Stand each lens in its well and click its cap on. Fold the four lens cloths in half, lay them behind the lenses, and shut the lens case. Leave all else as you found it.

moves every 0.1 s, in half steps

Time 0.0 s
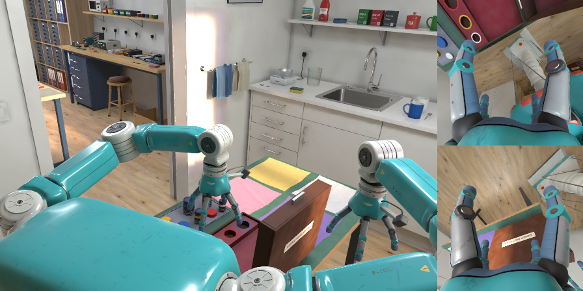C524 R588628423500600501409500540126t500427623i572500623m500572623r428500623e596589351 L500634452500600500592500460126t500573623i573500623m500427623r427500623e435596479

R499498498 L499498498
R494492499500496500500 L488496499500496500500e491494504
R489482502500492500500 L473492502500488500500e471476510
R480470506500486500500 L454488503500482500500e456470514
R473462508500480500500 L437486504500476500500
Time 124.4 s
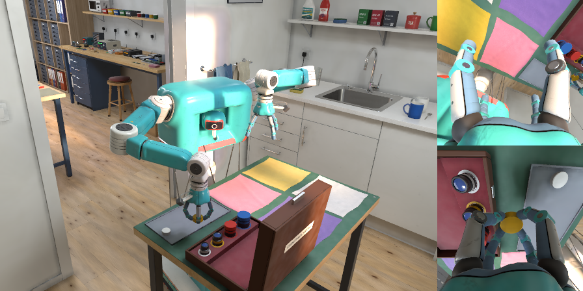C524 R490682512499600501494499600030t500480622i523500622m500524622r479500622e420618537 L548628588500600500551500414126t500573623i573500623m500427623r427500623e597584641

R552496461
R552498463
R550506464
R547516466
R537520474
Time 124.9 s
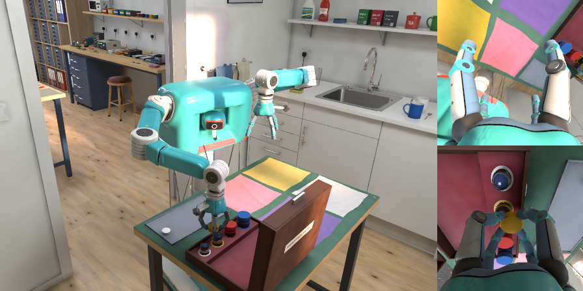C524 R503684502499600501494499600030t500480622i523500622m500524622r479500622e438622536 L549628588500600500551500414126t500573623i573500623m500427623r427500623e597584641

R525514483
R512506493
Ri466501478m501465477r532501478
Ri466501478m501465477r532501478
Ri466501478m501465477r532501478
Ri466501478m501465477r532501478
Ri466501478m501465477r532501478
Ri466501478m501465477r532501478
R500498502i466501478m502465477r532501478
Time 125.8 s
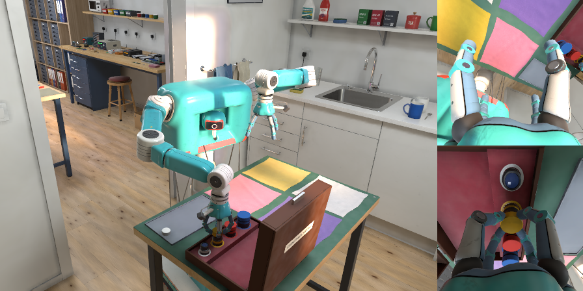C524 R506686500499600500494500600030t500480622i523500622m500524622r479500622e443624536 L548628588500600500551500414126t500573623i573500623m500427623r427500623e597584641

R500500502i466501478m502465477r532501478
R500504502i466501478m502465477r532501478
R500504502i466501478m502465477r532501478
R500504502i466501478m502465477r532501478
R498504501i466501478m502465477r532501478
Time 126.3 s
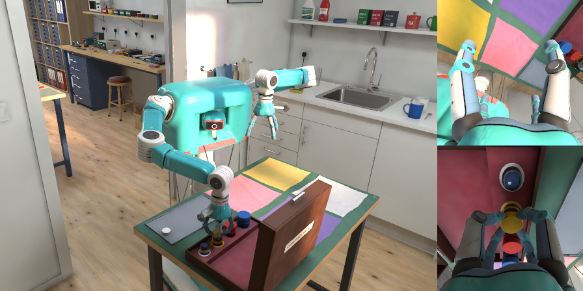C524 R506688500499600500494500600030t500480622i523500622m500524622r479500622e443624536 L548628588500600500551500414126t500573623i573500623m500427623r427500623e597584641

R498506501i466502478m502465477r532502479
R498504501i466502478m502465477r532502479
R500502502i466502478m502465477r532502479
R500502502i466502478m502465477r532502479
Ri466502478m502465477r532502479
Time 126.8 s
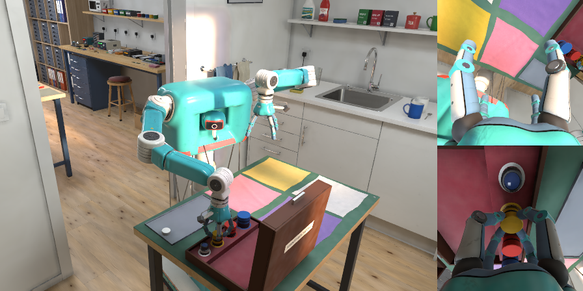C524 R506690500499600500494500600030t500480622i523500622m500524622r479500622e444625536 L548628588500600500551500414126t500573623i573500623m500427623r427500623e597584641

Ri466502478m502465477r532502479
Ri466502478m502465477r532502479
Ri466502478m502465477r532502479
Ri466502478m502465477r532502479
R500502500i466502478m502465477r532502479
R500508500i466502478m502465477r532502479
R498512501i466502478m502465477r532502479
R498516501i466502478m502465477r532502479
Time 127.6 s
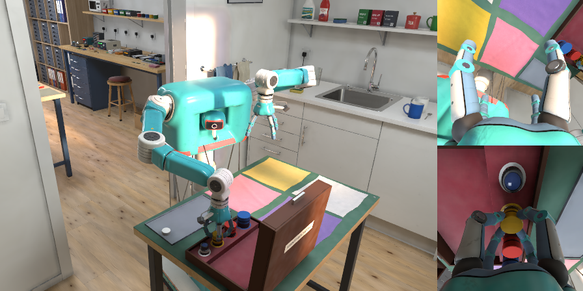C524 R506690500500600500494500600030t500480622i523500622m500524622r480500622e444626537 L548628589500600500551500414126t500573623i573500623m500427623r427500623e597584641

R498520501i466502478m502465478r532502479
R498524501i466502478m502465478r532502479
R498526501
R498526501
hold
R498528501
hold
R498530501
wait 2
R498522501
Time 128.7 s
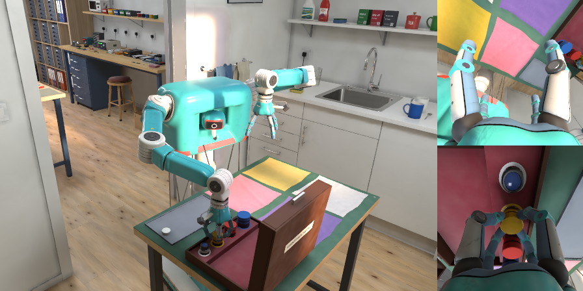C524 R506691500500600500494500600030t500480622i523500622m500524622r480500621e444626537 L548628589500600499551500414126t500573623i573500623m500427623r427500623e597584641

R498514501
R498506501
R498500501
R498492501500500500500
R497486503
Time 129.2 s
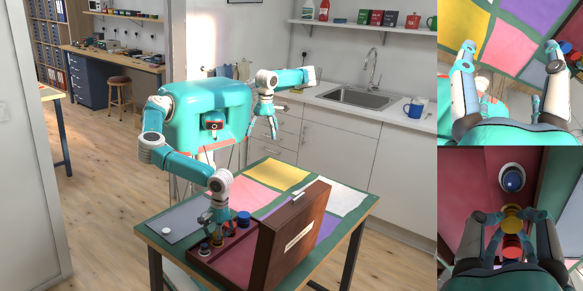C524 R506690500499600500494500600030t500480622i523500622m500524622r479500622e444626537 L548628588500600500551500414126t500573623i573500623m500427623r427500623e597584641

R498486501t500524486i466500479m500466479r533500478
hold
hold
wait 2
R500498502
R500502502
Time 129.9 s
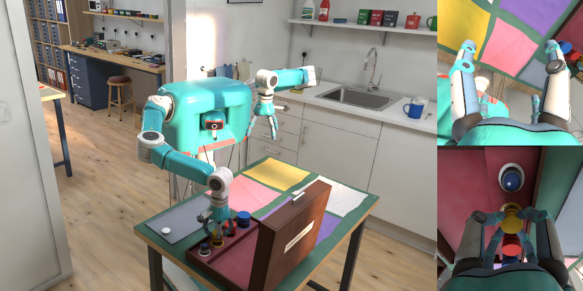C524 R506689500500600500494500600030t500480622i523500622m500524622r480500622e443625536 L548628588500600500551500414126t500573623i573500623m500427623r427500623e597584641

R498504501
R498504501
hold
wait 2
Rt500513494i481500491m500481491r518500491
Rt500499500i499500500m500499500r501500500
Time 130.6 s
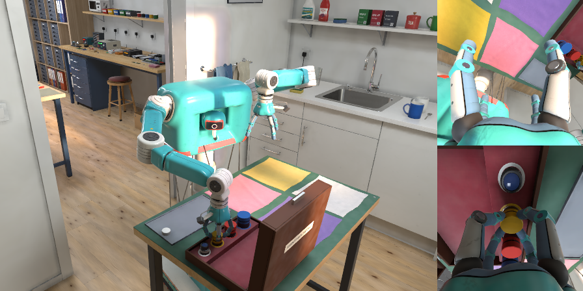C524 R506690500500600500494500600030t500480622i523500622m500524622r479500622e443626536 L548628588500600500551500414126t500573623i573500623m500427623r427500623e597584641

Rt500499500i501500500m500501500r499500500
Rt500498500i502500500m500502500r498500500
Rt500497500i503500500m500503500r497500500
Rt500492500i506500500m500506500r493500500
Rt500492500i507500500m500507500r492500500
Ri504500500m500504500
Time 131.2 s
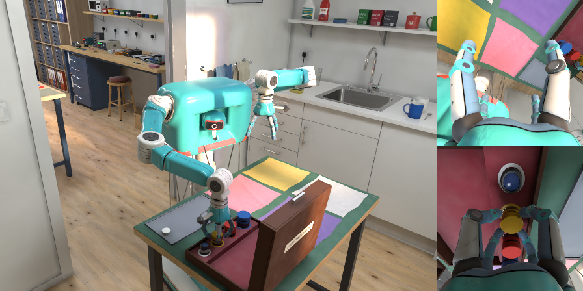C524 R506690500500600500494500600046t500472623i530500623m500531623r472500622e443626536 L548628588500600500551500414126t500573623i573500623m500427623r427500623e597584641

Rm500501500
Rt500499501r498500501
hold
hold
Rt500499500
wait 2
R500478502t500502499i499500500r502500499
R497460503t500507498i492500498m500492498r510500497
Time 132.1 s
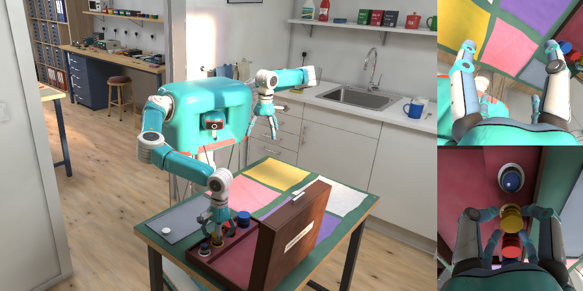C524 R506689500500600500494500600050t500468623i532500623m500532623r468500623e443625536 L548628588500600500551500414126t500573623i573500623m500427623r427500623e597584641

R484458507t500503500i498500501m500498501r503500500
R468466515t500504499i494500499m500494499r506500499
R447478524t500510497i485500495m500485495r515500495
R431488533t500501500i497500500m500497500r502500500
R426494534t500497502i504500502m500504502r495500502
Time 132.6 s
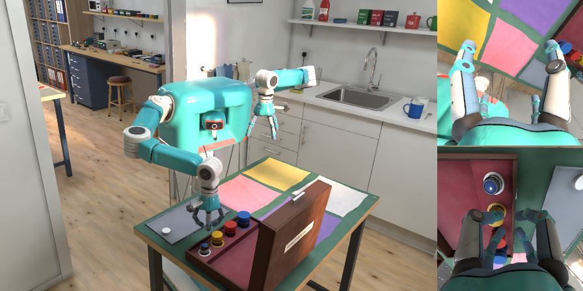C524 R495682505500600500494500600028t500478621i520500620m500520620r481500620e429620536 L548628588500600500551500414126t500573623i573500623m500427623r427500623e597584641

R429500532
R433508531
R433512531
R433516529t500499500i501500500
R435518530
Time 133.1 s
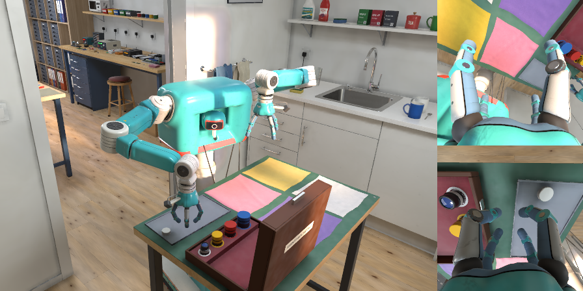C524 R476685513500600500494500600043t500472623i528500623m500528623r472500623e410618540 L548628588500600500551500414126t500573623i573500623m500427623r427500623e597584641

R440520529
R442524527
R447534524
R454540522
R465536516
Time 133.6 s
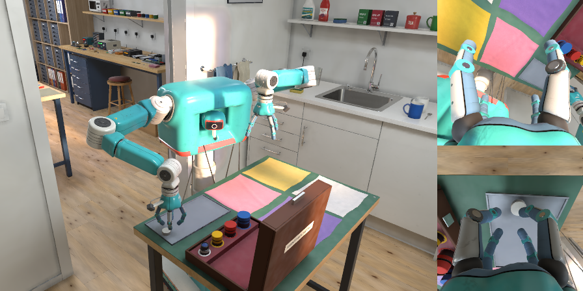C524 R461694520500600500494500600043t500471623i528500623m500528623r472500623e397617546 L548628588500600500551500414126t500573623i573500623m500427623r427500623e597584641

R477526511
R488514505
hold
hold
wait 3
R498500501
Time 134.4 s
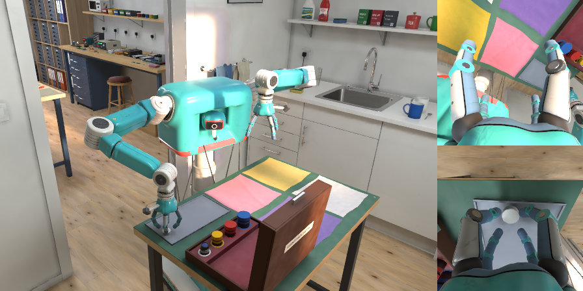C524 R458698521500600500494500600043t500471623i528500623m500528623r472500623e396618547 L548628588500600500551500414126t500573623i573500623m500427623r427500623e597584641

R498504501
R498508501
R500508502
R500508502
R498508501
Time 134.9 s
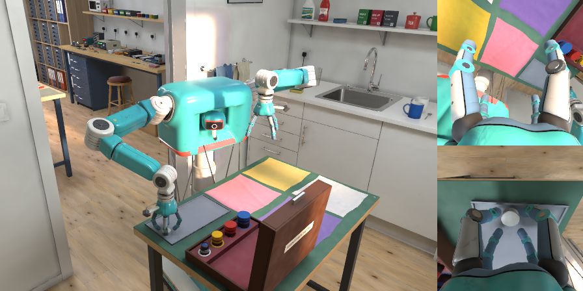C524 R458700521500600500494500600043t500471623i528500623m500528623r472500623e396619547 L548628588500600500551500414126t500573623i573500623m500427623r427500623e597584641

R498508501
R500508502
R500506500
hold
hold
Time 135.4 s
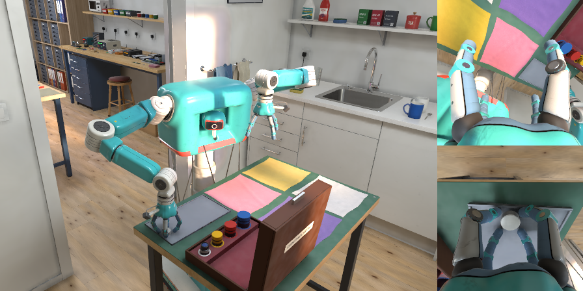C524 R458703521500600500494500600043t500471623i528500623m500528623r472500623e396620546 L548628588500600500551500414126t500573623i573500623m500427623r427500623e597584641

hold
Rt500506500i495500500m500494500r505500500
hold
R500498502t500506500i495500500r505500500
Rt500506500i495500500m500494500r505500500
Rt500506500i495500500m500494500r505500500
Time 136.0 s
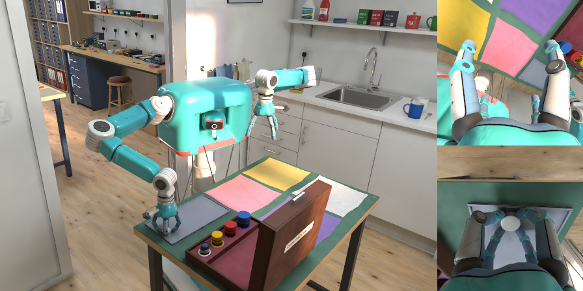C524 R458703521500600500494500600031t500478624i523500623m500523624r477500623e396620546 L548628588500600500551500414126t500573623i573500623m500427623r427500623e597584641

Rt500501500i494500500m500499500r505500500
Rt500504499i496500499m500494498r504500499
Rt500514493i481500491m500479490r518500491
Rt500524486i469500480m500467479r530500480
Rt500527482i464500473m500463473r535500474
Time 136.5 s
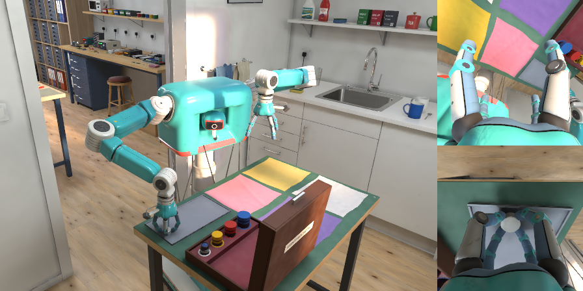C524 R458703521500600500494500600026t500481623i520500623m500520623r480500623e396620546 L548628588500600500551500414126t500573623i573500623m500427623r427500623e597584641

Rt500526483i465500475m500464474r534500476
hold
Rt500525484
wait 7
R500480502
R500462500
R505448495
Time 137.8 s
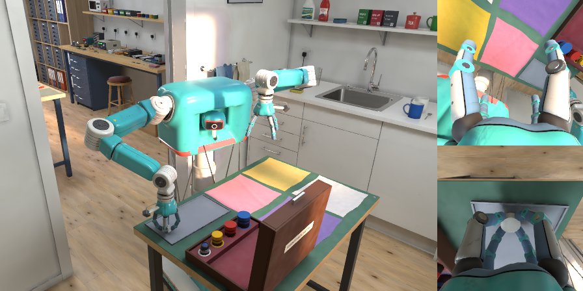C524 R458699521500600500494500600025t500482623i520500623m500520623r481500622e396618547 L548628588500600500551500414126t500573623i573500623m500427623r427500623e597584641

R513444489
R529444474
R542450463
R547462458
R549472456e553504476
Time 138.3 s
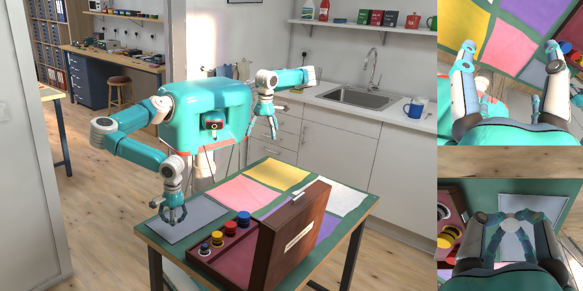C524 R465687514500600500494500600025t500482623i520500623m500520623r481500622e402616543 L548628588500600500551500414126t500573623i573500623m500427623r427500623e597584641

R550478454
R552482455498500500500
R552488455
R553490451
R552492453
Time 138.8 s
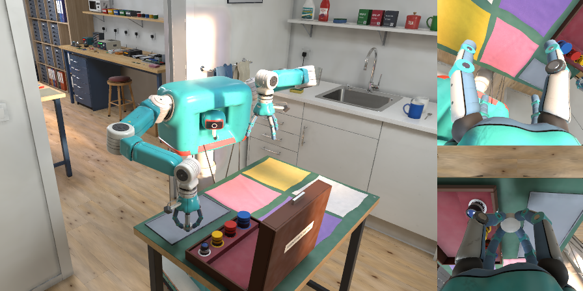C524 R481682500500600500494500600025t500482623i520500623m500520623r481500622e419619538 L548628588500600500551500414126t500573623i573500623m500427623r427500623e597584641

R550494454
R547506458
R542518463
R529524472
R519520482
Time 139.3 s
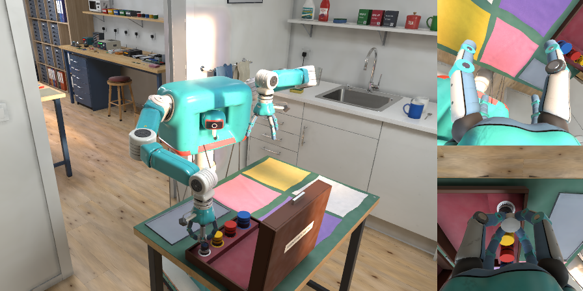C524 R493685489499600500494500600025t500482623i520500623m500520623r481500622e438623536 L549628588500600500551500414126t500573623i573500623m500427623r427500623e597584641

R508512492
hold
hold
hold
R500496502
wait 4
R500498502
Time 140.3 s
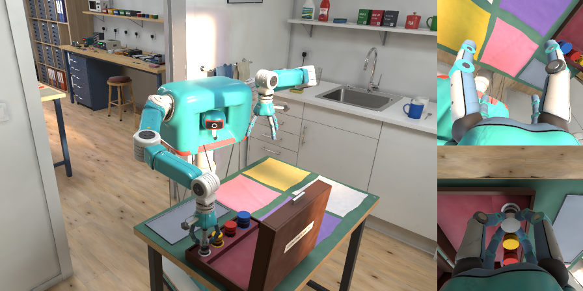C524 R494687488500600500494500600025t500482623i520500623m500520623r481500622e440624536 L548628588500600500551500414126t500573623i573500623m500427623r427500623e597584641

R501500504
hold
R500502502
R500504502
R500506502
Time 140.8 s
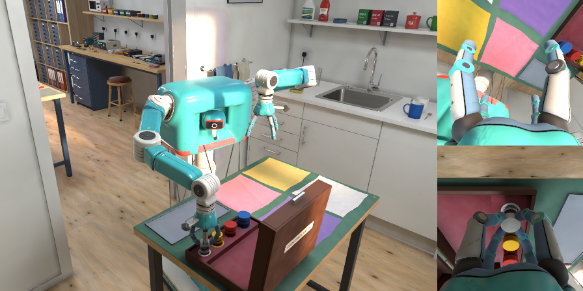C524 R495689488500600500494500600025t500482623i520500623m500520623r481500622e440625536 L548628588500600500551500414126t500573623i573500623m500427623r427500623e597584641

R500504502
R500506502
R500506502
hold
R498500501
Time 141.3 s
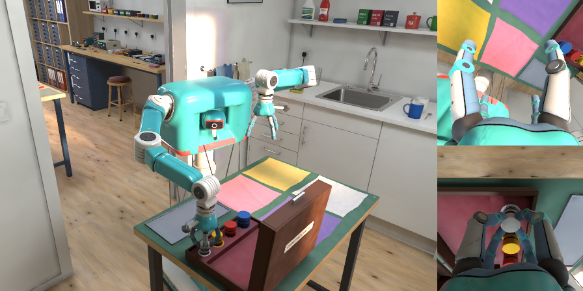C524 R495690488500600500494500600025t500482623i520500623m500520623r481500622e441626536 L548628588500600500551500414126t500573623i573500623m500427623r427500623e597584641

hold
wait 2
R500500502
R500504502
R500510502
R500514502
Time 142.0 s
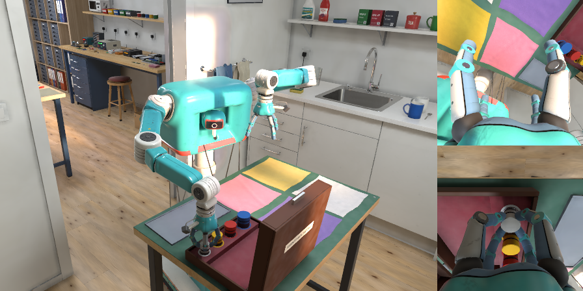C524 R495691488500600499494501600025t500482623i520500622m500520623r481500622e441626537 L548628589500600500551500414126t500573623i573500623m500427623r427500623e597584641

R500518502
R498522501i466501475r533501477
R498524501
R498526501
R498528501
R498528501
R498530501
hold
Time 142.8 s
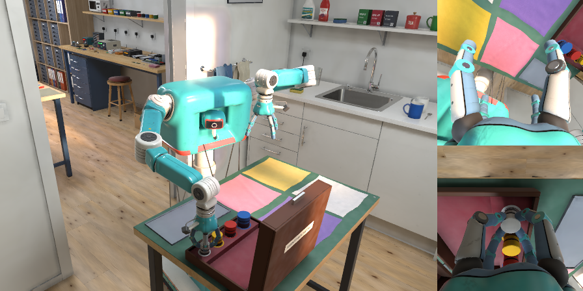C524 R495692488500600499494501600025t500482622i520500622m500520622r481500622e441627537 L548628589500600499551500414126t500573623i573500623m500427623r427500623e597584641

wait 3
R498534501
R498536501
R498538501
hold
R498538501i466500477
hold
R498540501
hold
hold
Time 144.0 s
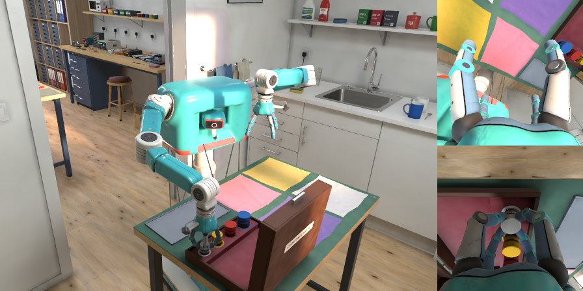C524 R495692488501600499494501600025t500482622i520500621m500520622r482500621e442627537 L548628589500600499551500414126t500573623i573500623m500427623r427500623e597584641

R498540501
hold
R498540501
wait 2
R497530503
R497522503
R497514503
R497506503
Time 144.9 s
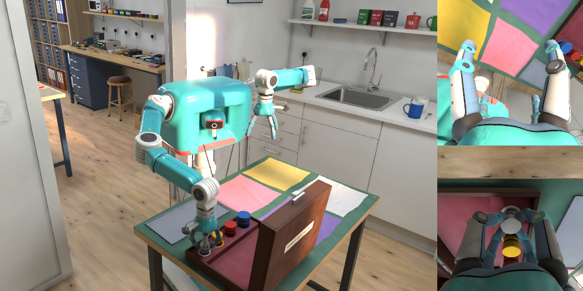C524 R495692488500600499494501600025t500482622i520500622m500520622r481500621e441627537 L548628589500600500551500414126t500573623i573500623m500427623r427500623e597584641

R497498503
R497490503
R498490501
hold
hold
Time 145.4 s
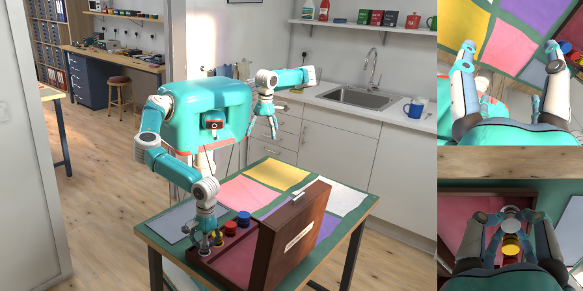C524 R495691489500600500494500600025t500482622i520500622m500520623r481500622e441626536 L548628588500600500551500414126t500573623i573500623m500427623r427500623e597584641

R500496502
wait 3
R498500501
R498502501
R500502502
R500502502
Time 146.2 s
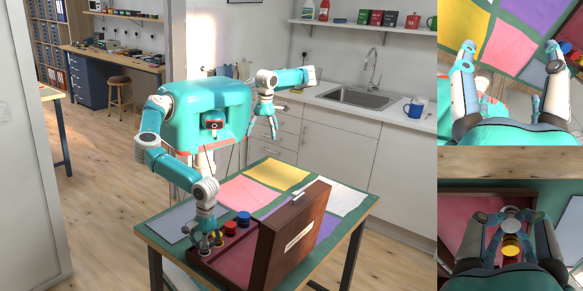C524 R495692489500600500494500600025t500482622i520500622m500520623r481500622e441626537 L548628588500600500551500414126t500573623i573500623m500427623r427500623e597584641

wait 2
Rt500519489i473500484m500471483r527500484
Rt500507497i490500496m500489496r510500496
Rt500499500i501500500m500501500r499500500
Rt500498500i502500500m500502500r498500500
Rt500497500i503500500m500503500r497500500
Rt500496500i503500500m500503500r497500500
